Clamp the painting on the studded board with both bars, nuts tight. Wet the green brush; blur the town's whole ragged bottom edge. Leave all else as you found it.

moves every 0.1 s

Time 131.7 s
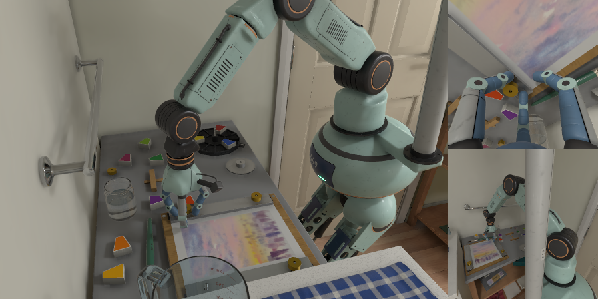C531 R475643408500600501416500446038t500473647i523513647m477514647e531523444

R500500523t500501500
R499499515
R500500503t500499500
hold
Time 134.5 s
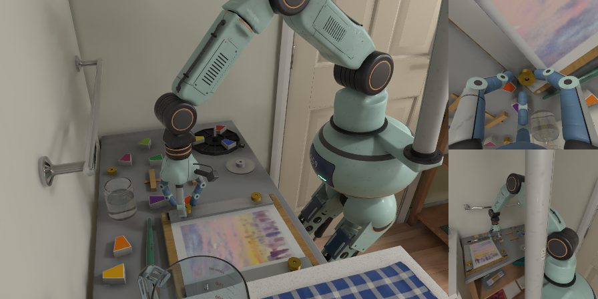C531 R471643417500600500416500446040t500473647i526513647m477513646e529522449

R489500493
R510500481i498500500
R518500473
R516500473
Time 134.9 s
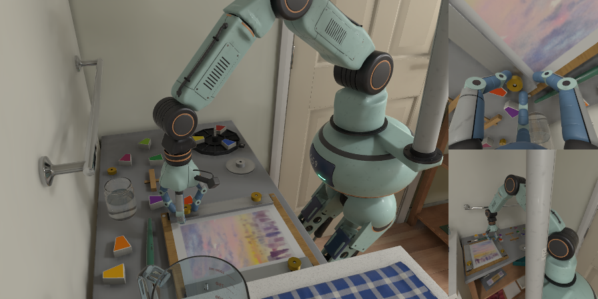C531 R475642409500600501416500446040t500471647i523514646m477514646e530523446

R512500494t500505499
R511500519t500502500
R513499528
R517501527m499496500
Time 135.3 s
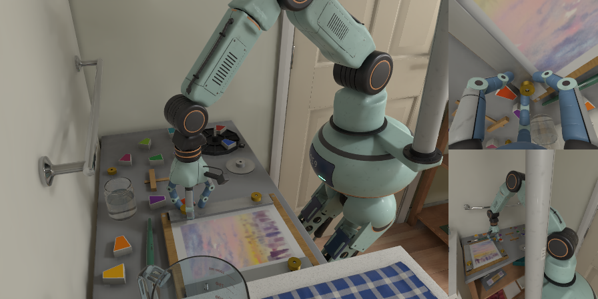C531 R480643416500600500415500447040t500473647i523514646m475517647e532519448

R512501515t500499500
R504500505
hold
hold
